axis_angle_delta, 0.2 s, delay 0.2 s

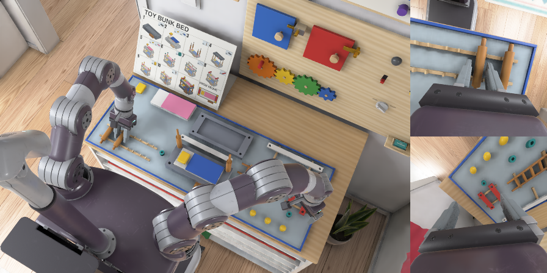R 366 -484 869, 0 0 -100, 50 87 0, 94. L 345 256 730, -43 -1 -90, -1 100 0, 33. Base. Camera -105 -379 2188, 38 21 -90, 47 -88 -1

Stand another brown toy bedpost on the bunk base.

right position: 0.0 0.0 0.0
left position: 0.0 0.0 -0.2; rotation: 0.54 -0.84 -0.01 0.5; gripper: 0.9
base: 0.0 0.0 0.0
